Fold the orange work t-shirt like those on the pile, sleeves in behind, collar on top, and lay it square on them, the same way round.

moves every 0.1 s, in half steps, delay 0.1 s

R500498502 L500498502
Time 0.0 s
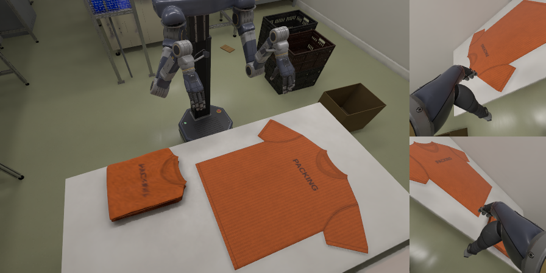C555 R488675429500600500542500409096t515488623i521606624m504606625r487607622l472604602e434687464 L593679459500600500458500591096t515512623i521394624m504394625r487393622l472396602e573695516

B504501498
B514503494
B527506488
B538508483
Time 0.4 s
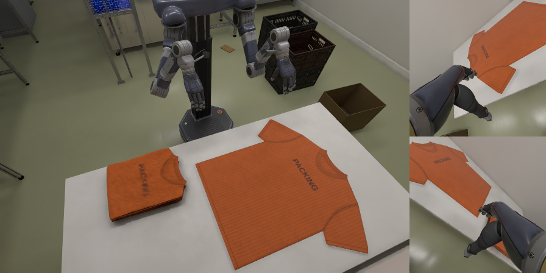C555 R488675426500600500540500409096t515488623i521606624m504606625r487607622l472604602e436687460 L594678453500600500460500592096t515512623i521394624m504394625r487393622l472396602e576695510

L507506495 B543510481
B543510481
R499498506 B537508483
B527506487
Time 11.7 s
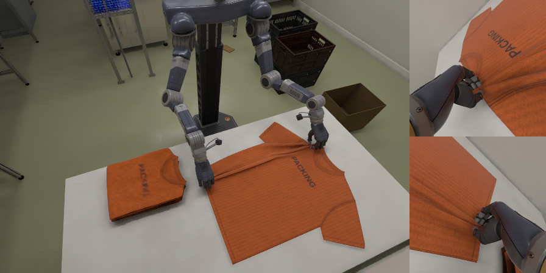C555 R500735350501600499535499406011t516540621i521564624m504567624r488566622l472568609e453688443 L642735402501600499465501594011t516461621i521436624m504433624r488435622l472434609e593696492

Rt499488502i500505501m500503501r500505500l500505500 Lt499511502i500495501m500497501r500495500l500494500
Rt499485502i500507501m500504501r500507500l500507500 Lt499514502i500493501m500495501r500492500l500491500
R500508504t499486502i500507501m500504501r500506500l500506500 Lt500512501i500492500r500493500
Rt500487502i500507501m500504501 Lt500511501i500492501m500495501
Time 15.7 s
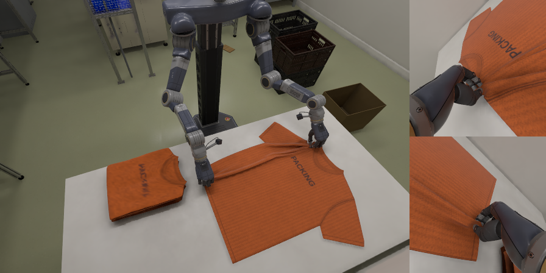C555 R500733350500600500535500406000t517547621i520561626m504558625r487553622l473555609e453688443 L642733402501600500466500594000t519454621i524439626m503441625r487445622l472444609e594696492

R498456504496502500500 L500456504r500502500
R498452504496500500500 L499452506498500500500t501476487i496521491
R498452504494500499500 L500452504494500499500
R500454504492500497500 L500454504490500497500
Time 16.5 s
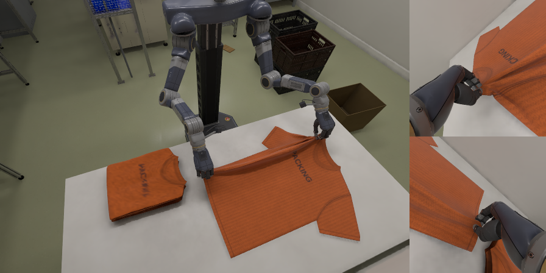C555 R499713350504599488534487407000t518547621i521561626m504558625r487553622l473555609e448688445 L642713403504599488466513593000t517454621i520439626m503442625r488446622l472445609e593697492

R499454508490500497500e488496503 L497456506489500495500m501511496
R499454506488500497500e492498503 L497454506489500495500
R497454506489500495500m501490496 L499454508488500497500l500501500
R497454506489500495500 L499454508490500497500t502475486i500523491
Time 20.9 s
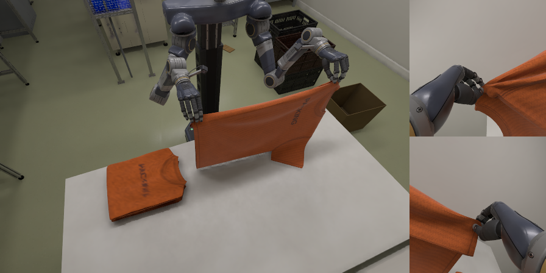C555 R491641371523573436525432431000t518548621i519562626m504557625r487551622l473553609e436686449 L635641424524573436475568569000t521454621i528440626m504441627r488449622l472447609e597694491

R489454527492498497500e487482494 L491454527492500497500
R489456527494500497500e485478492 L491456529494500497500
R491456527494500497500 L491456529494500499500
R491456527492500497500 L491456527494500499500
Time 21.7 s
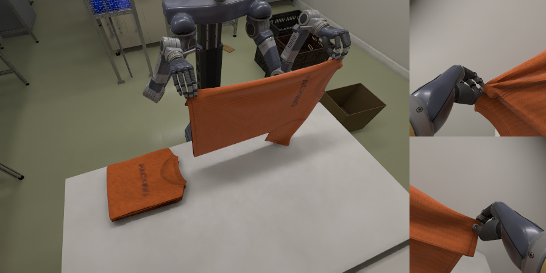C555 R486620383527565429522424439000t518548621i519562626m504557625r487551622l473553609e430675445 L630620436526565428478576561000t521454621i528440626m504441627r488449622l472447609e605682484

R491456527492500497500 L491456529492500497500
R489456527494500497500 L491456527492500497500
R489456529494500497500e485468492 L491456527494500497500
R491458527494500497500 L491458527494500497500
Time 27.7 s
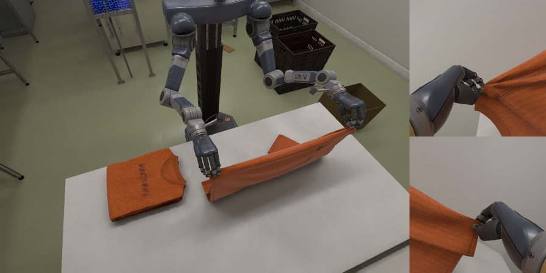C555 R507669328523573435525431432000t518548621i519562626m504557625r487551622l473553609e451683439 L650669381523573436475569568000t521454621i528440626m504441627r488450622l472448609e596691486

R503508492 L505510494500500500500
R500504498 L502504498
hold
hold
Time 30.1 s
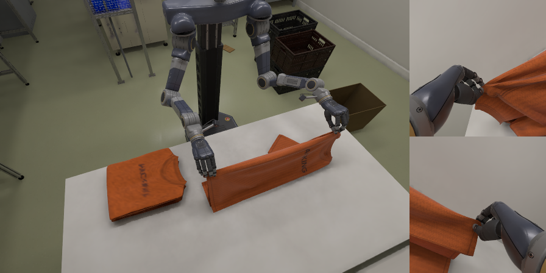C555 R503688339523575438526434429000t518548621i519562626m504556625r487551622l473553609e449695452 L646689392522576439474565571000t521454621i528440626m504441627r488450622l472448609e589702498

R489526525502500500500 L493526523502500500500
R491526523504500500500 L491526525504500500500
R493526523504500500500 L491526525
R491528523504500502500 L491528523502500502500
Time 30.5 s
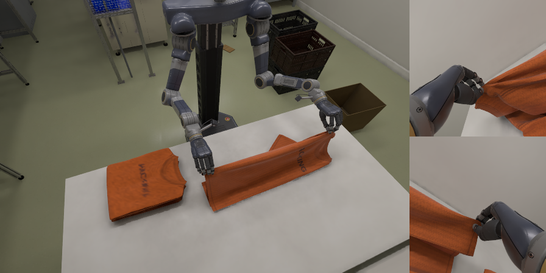C555 R502694343523577440526436428000t518548621i519562626m504556625r487551622l473553609e448698457 L645694396522577440474564572000t521454621i528440626m504441627r488450622l472448609e587705502

R491526525 L491526523502500502500
R489526525502500500500 L491526525504500500500
R491526523504500500500 L491526525504500500500
R491526523 L491528525
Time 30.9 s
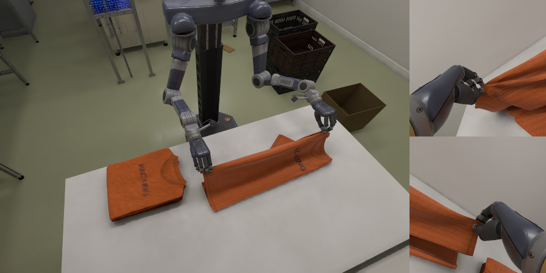C555 R500701349522578442527438426000t518548621i519562626m504556625r487551622l473553609e448703464 L643701402522579442473562574000t521454621i528440626m504442627r488450622l472448609e584708508

R491528525502500502500 L491526523502500502500
R491528525502500500500 L491526523504500502500
R491526523504500500500 L491528525
R491526523 L491528525502500500500
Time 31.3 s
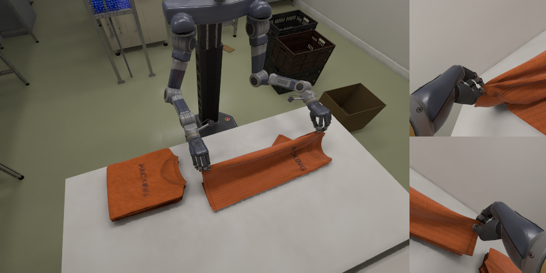C555 R498708354521580443527439425000t518548621i519562626m504556625r487551622l473553609e449706470 L641708407521580444472560575000t521454621i528440626m504442627r488450622l472448609e581710513

R491526523502500502500 L493526523502500500500
R491526523502500502500 L493526523502500502500
R491526525504500500500 L491526525504500502500
R491524527504500500500 L491524527504500500500
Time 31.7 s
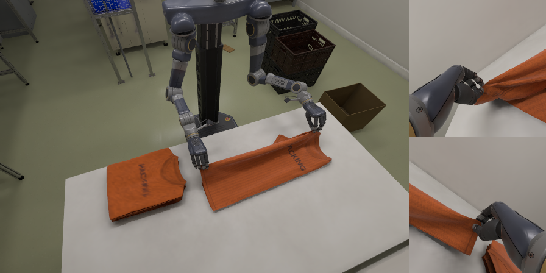C555 R496714359521581445528441424000t518548621i519562626m504556625r487551622l473553609e450709477 L639714412520581445472558576000t521454621i528440626m503442627r488450622l472448609e578712518

R489522527504500502500e499506524 L489522527504500500500
R489522527504500502500 L489522527504500502500
R489524527506500501500 L491522527504500502500
R491522529 L491524527504500500500
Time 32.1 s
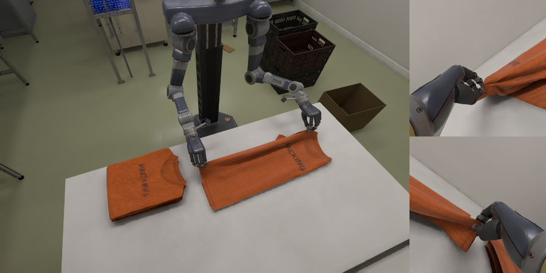C555 R494719365520583447528444422000t518548621i519562626m504556625r487551622l473553609e451710483 L637719418519583448471556578000t521454622i528440626m504442627r488450622l472448609e575713523

R491522529504500502500 L491524527504500500500
R489522527504500502500 L489522529504500502500
R489520527504500502500 L489520529504500502500
R489520529506500503500 L491518529506500503500
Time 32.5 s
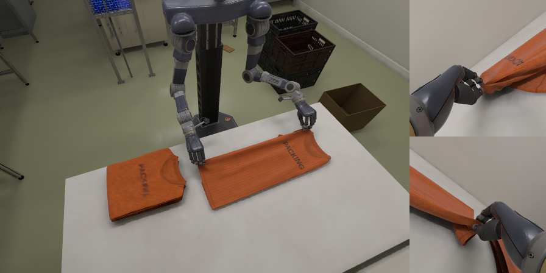C555 R492724370519584449529446421000t518548621i519562626m504556625r487551622l473553609e453712488 L635724423518584450471554579000t521454622i528440626m504442627r488449622l472448609e572714527

R489518531506500501500 L491518531
R488516533506500501500 L488516533504500500500
R488516533506500503500 L488514533506500501500
R486514533504500502500 L488514533506500503500
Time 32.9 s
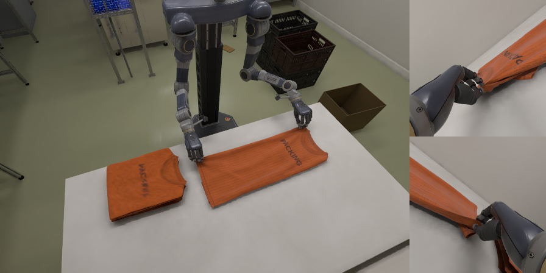C555 R489728377518586453529450419000t518548621i519562626m504556625r487551622l473553609e459713495 L632728430518586453470550581000t521454622i528440626m504442627r488449622l472448609e569714532

R489512529504500502500 L489514529504500502500t499473485
R491510525504500500500 L491510525504500500500
R492508519504500500500 L494508519
R494506513 L496506514502500502500
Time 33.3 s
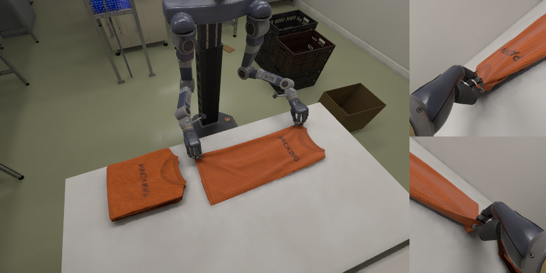C555 R487731383517588455530452417000t518548621i519562626m504556625r487551622l473553609e468714502 L630731436517588456470547583000t521454622i528440626m504442627r488449622l472448609e565714537

R497504508
R498500504
hold
hold
hold
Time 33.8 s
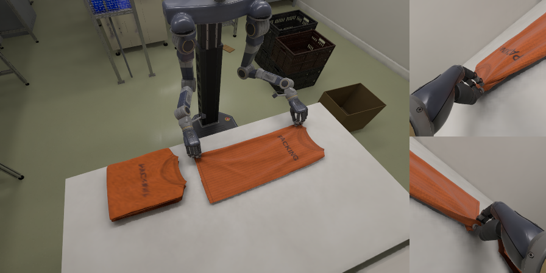C555 R487732384517588456530453417000t518548621i519562626m504556625r487551622l473553609e470714503 L630732437516589456469547583000t521454622i528440626m504442627r488449622l472448609e565714537

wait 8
R498500504 L498500504
R497500506 L497500508
R497500506 L497500510
R497500508500500502500 L497500512
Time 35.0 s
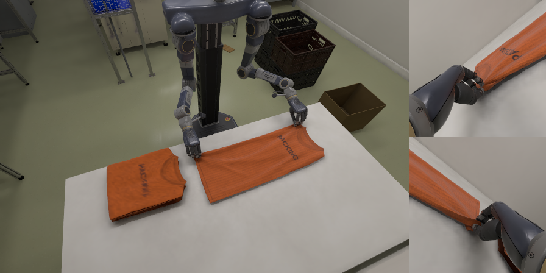C555 R487732384517588456530453417000t518548621i519562626m504556625r487551622l473553609e471714503 L630732437516589456469547583000t521454622i528440626m504442627r488449622l472448609e564714537

R495500510 L494500513
R495500511 L494500515
R497502512 L494502517500500498500
R497502512 L494502517
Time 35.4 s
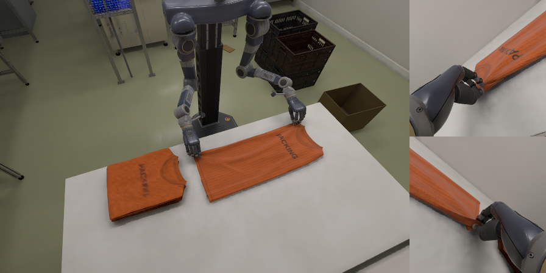C555 R486732386516588456531453417000t518548621i519562626m504556625r487551622l473553609e474714505 L628732441516588456470547583000t521454622i528440626m504442627r488449622l472448609e562714540

R497500510 L494502515
R495500508 L495500511
R495500508 L497500510
L497500508
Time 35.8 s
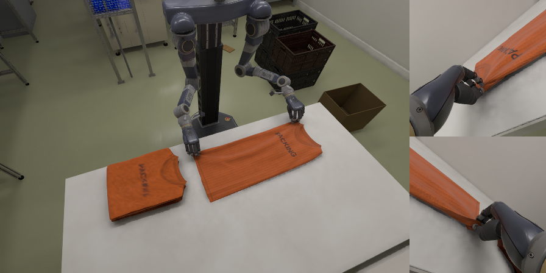C555 R485732388516588456530453417000t518548621i519562626m504556625r487551622l473553609e477713506 L627733443517588456470547583000t521454622i528440626m504442627r488449622l472448609e561713542

R500500504
hold
hold
hold
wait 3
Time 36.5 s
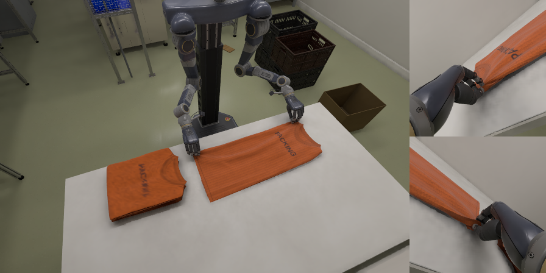C555 R485733388516588456531453417000t518548621i519562626m504556625r487551622l473553609e478713506 L627733443517588456470547583000t521454622i528440626m504442627r488449622l472448609e560713543

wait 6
Rt500518491i501480493m501493497r500502500l500502500 L500498502t498480490i492518493m501510495r500498500l500498500
Rt498502499i502489497m500499499r500506500l500505500 L500498502498500500500t496496498i493510496m501504497r500494500l500494500
Rt497489503i502497499m500503500r500508500l500506500 Lt495510502i495503498m500500498r500492500l500492500
R500498502t496484503i501501499m500506500r500510500l500506500 Lt496515503i498498499m500496499r500490500l500490500
Rt496486503i500500499m500504500r500505500l500506500 L502498502t496513502i498498499m500497499r500494500l500494500
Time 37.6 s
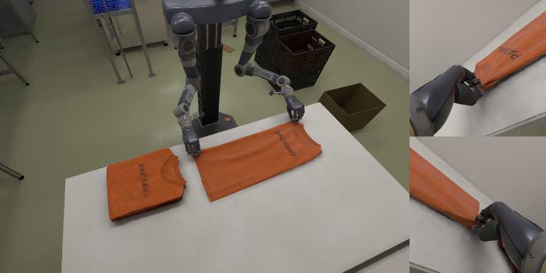C555 R485733388516588456530453417005t517539624i521559626m504559625r487559622l473559609e478713506 L627733443517588456470547583005t516462623i522442625m504441625r488442622l472440609e560713543

R500498502t497486501i500506500m500507500r500507500l500507500 Lt498512501i499493500m500493500r500493500l500492500
Rt499496500i500503500m500502500r500503500 L500498502t500505500i500497500m500497500r500496500l500496500
R498498502t500495499i500506500m500506500r500506500l500507500 L498498502t501505500i500494500m500494500r500494500l501494500
Rt501498500i500503500m500502500r500503500l500504500
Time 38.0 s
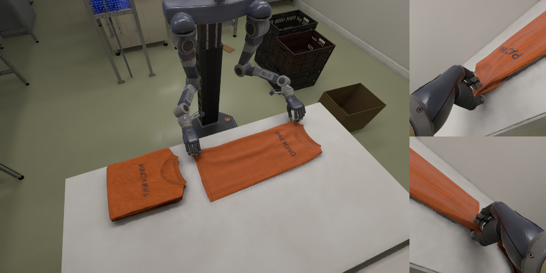C555 R485732388516588456531453417021t514528624i521564625m504564625r487565622l473566609e477713506 L628732444517588456470547583022t515472624i521436625m504435625r488435622l472433609e560713543

Rt501495500i500506500m500506500r500506500l500507500 L498498502500500502500t500505500i500494500m500494500r500494500l500494500
R500498502t500497500i500503500m500503500r500503500l500504500 Lr500496500l500496500
Rt500493500i500506500m500506500r500506500l500506500 L500498502t500506500i500495500m500495500r500495500l500494500
R500498504i500503500m500503500r500503500l500503500 L500498502t500505500
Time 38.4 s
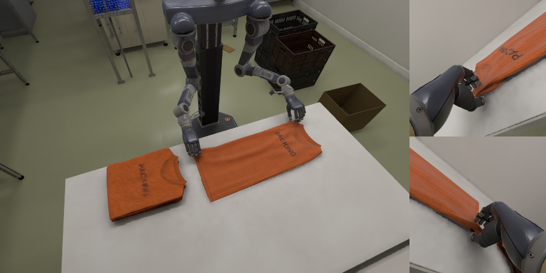C555 R485732388516588456531453417030t515525624i521570625m504570625r487570622l472573609e477713506 L627732444516588456469547583031t515476624i521429625m504429625r488429622l473427609e560713543

R497496508502500500500t500492500i500504500m500504500r500504500l500504500 L497494508t500507500i500496500m500496500r500497500l500496500
R494492513t500492500i500503500m500503500r500503500l500503500 L494492513502500500500t500508500i500496500m500496500r500496500l500497500
R492484519502500500500t500490500i500504500m500504500r500504500l500504500e524496505 L494486519504500500500t500505500r500496500l500497500
R491480525504498500500t500495500i500504500m500504500r500504500l500503500 L491478525504500500500t500503500i500496500m500496500r500495500l500496500
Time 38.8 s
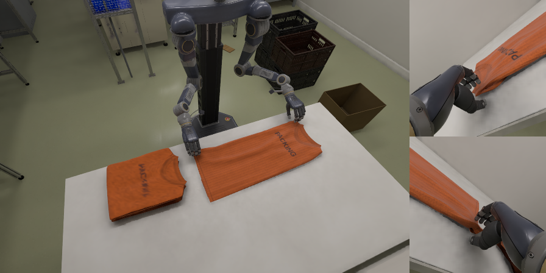C555 R484731390516589457531454417041t515517624i521574625m504574625r487575622l472577610e479713507 L627731445516589457469546583043t515483624i521425625m504425625r488425622l473423609e559713543

R491472525508496503500i500505500m500505500r500505500l500505500 L489472525508504503500t500502500i500496500m500496500r500496500l500496500
R493464523511494505500t500499500i500505500m500504500r500504500l500505500 L488464521511506505500t500503500i500496500m500496500r500496500l500496500
R496458518513492506500t500498500i500505500m500504500r500504500l500505500 L490458515513508506500t500504500i500496500m500496500r500496500l500496500
R499456512515490506500m500504500r500504500 L491456511515512506500i500496500m500496500l500496500
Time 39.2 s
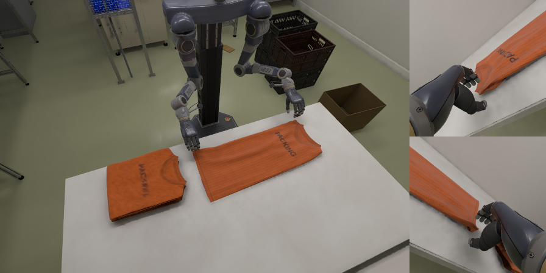C555 R483723396514593465536462415052t515513624i521580625m504580625r487580622l472583610e476714505 L624723451512592464472538588052t515487624i521420625m504420625r488419622l472417610e560713542

R503458508515486508500t500497500i500503500m500504500r500504500l500503500 L487458507516514504500t500503500i500496500r500497500l500497500
R508460505513484507500t500497500i500503500m500504500r500504500l500503500 L484460502516516504500t500503500i500497500m500497500r500497500l500497500
R512464503511480507500 L482464498514520502500
R516466500511478507500t500497500i500503500m500502500r500502500l500502500e404478437 L483466494512522501500t500503500i500498500m500497500r500497500l500498500
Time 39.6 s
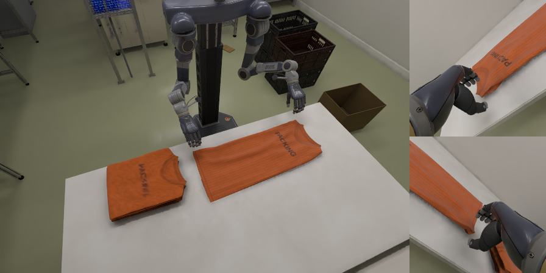C555 R484715397512596476548474417059t515510624i521584625m504584625r487585622l472587610e455713495 L621715452506596473483527595059t515490624i521416625m504416625r488416622l472413609e568714533

R518468498511478507500e415470432 L483468494512522501500
R518468498509478507500t500497500i500502500m500502500r500502500l500502500e433466432 L483468494514522502500t500503500i500497500m500497500r500497500l500498500
R518466498510478505500 L481466494514522502500
R516468498510478505500t500498500i500502500m500502500r500502500 L481466494512522501500t500502500r500498500
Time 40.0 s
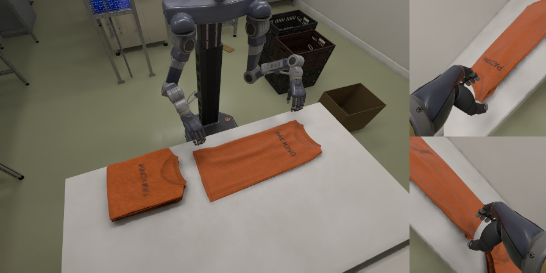C555 R488708397510599487563483424064t515507624i521586626m504586625r487587622l472588610e439706480 L616708450501598483499517598064t515493624i521413625m504413625r488413622l472411609e577713522

R516470500507480507500l500502499 L485470494510520501500
R514474500508484505500m500502500r500501500 L486476496510518501500t500501500i500499500m500499500l500498499
R510478501506488503500i500501500r500501500 L490482499508512501500
R508486501504490502500 L492486499504508500500
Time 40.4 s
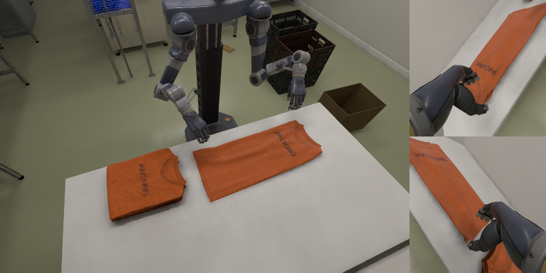C555 R491702396507600493573490432067t515506624i521588626m504588625r487588622l473587610e434699469 L613702449499599490512510599067t515494624i521412625m504412625r488412622l473412610e583710514

R504492502 L496492500502504500500
hold
hold
hold
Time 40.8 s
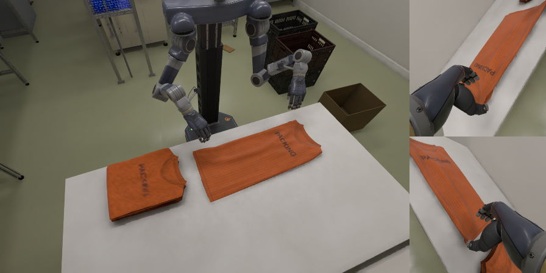C555 R492702397507600494574491434067t515506624i521588626m504588625r487588622l473587610e434698467 L613701449499600491513509599067t515494624i521412625m504412625r488412622l473413610e584710513

hold
hold
R500500502
R500502502
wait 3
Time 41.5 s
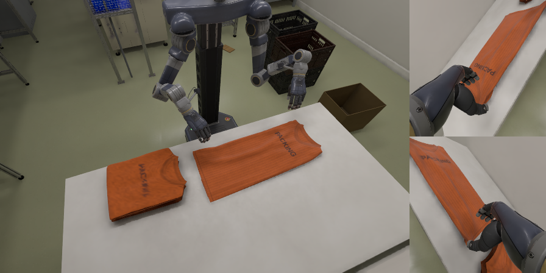C555 R492702397507600494574491434067t515506624i521588626m504588625r487588622l473587610e434698468 L613701449499600491513509599067t515494624i521412625m504412625r488412622l473413610e584710513

B504499503
B514497510
R500500498 B527495520
B538494528
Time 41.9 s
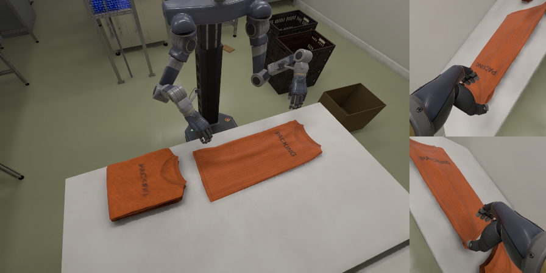C555 R497701391507600494576491436067t515506624i521588626m504588625r487588622l473587610e437698459 L616701447499600490510510599067t515494624i521412625m504412625r488412622l473413610e586710509

B544493532
B544493532
B539494529
L497496510 B529495522
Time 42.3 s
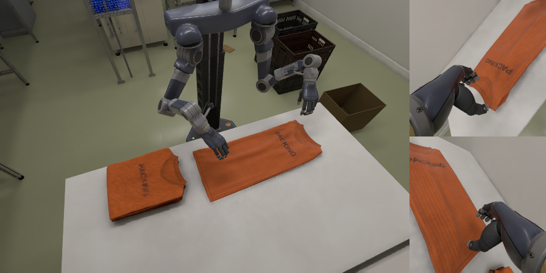C555 R515703369507600496582492444067t515506624i521588626m504588625r487588622l473587610e448698433 L629702437500600491501509600067t515494624i521412625m504412625r488412622l473413610e592710498

B515497511
hold
hold
hold
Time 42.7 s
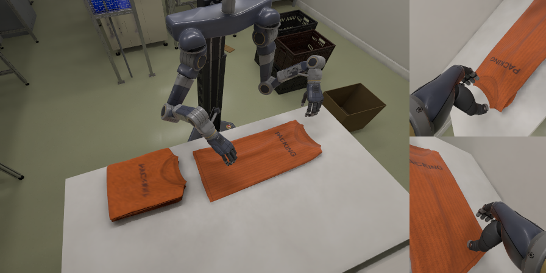C555 R518702367508600495583491445067t515506624i521588626m504588625r487588622l473587610e451698429 L630701437500600491499509600067t515494624i521412625m504412625r488412622l473413610e593710496

hold
hold
hold
hold
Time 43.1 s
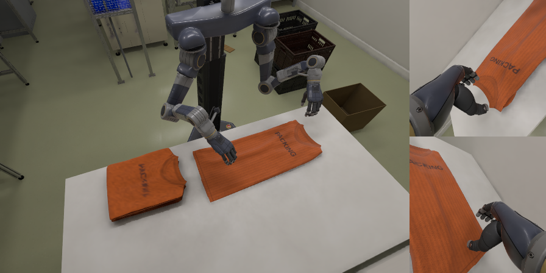C555 R519702366507600495583491445067t515506624i521588626m504588625r487588622l473587610e451698428 L631702436500600491499509600067t515494624i521412625m504412625r488412622l473413610e593710496

hold
hold
L498500502
R508500501500496500500 L492500497500504500500
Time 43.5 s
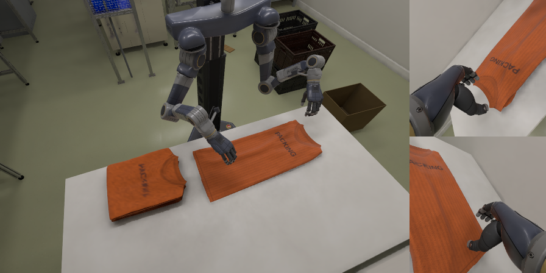C555 R519702367507600495583491445067t515506624i521588626m504588625r487588622l473587610e451698428 L631701436500600491499509600067t515494624i521412625m504412625r488412622l473413610e593710496

R514500500500494500500 L483500494500510500500
R522500498500490502500 L471502491502516500500
R530502499500484502500m500499500 L459504485502520498500
R536504498500482502500 L452504483502524498500
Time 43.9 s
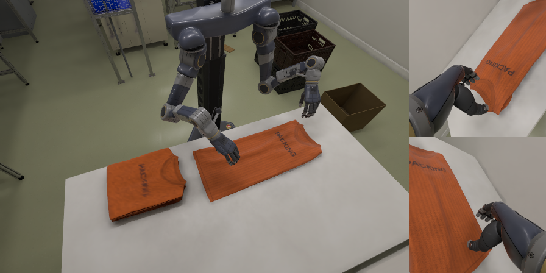C555 R524702366507600496588492452067t515506624i521588626m504588625r487588622l473587610e452696425 L624702434500600492510508599067t515494624i521412625m504412625r488412622l473413610e592710495

R543502497500480502500 L446504480502526500500
R545502497500480502500 L444504480502528500500
R545502497500480502500i500499500 L444502480502528498500l500497499
R543502497500480502500 L444502480500528498500
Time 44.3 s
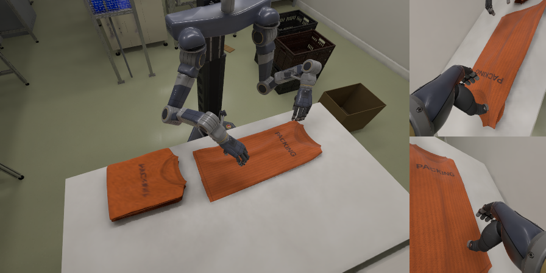C555 R532703365505600497593494465067t515506624i521588626m504588625r487588622l473587610e455693419 L614703430499600494528506596067t515494624i521412625m504412625r488412622l473413610e591710495

R542504499500478502500 L442504480500528500500
R544504499500478502500 L442504480502528500500
R545502497500480502500r500499500 L444504480502530498500t500499500i500501500m500501500r500501500
R543502497500480502500 L446504480502528498500
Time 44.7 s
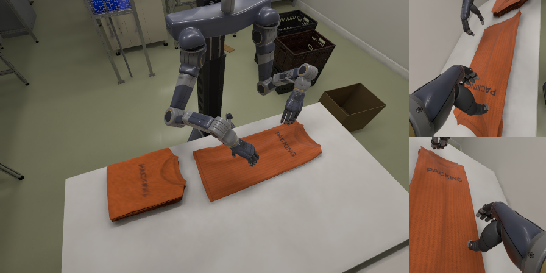C555 R543704364503600499598496482066t515506624i521587626m504588625r487588622l473587610e462688410 L599704424499600496551504586067t515494624i521412625m504412625r488412622l473412610e590709492

R543502497500480502500 L444504480502528500500
R545504497500480502500 L442504480502528500500
R544504499500480500500t500501500m500499500l500503499e533474471 L444504480502528500500l499498499
R542502499500480500500 L444504480502528500500
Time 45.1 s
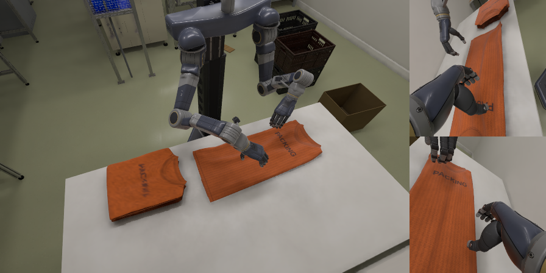C555 R553705363502600499600498498066t515506624i521587626m504588625r487588622l473587610e469683404 L587705419499600498569502573065t515493624i521413625m504413625r488413622l473412610e590708488

R543502497500480502500 L444504480502528498500
R545502497500478502500l499503499 L444502480500528498500l499496499
R544506499500478502500 L444506480500528500500
R548518503500478502500 L442518480500528500500l499497499
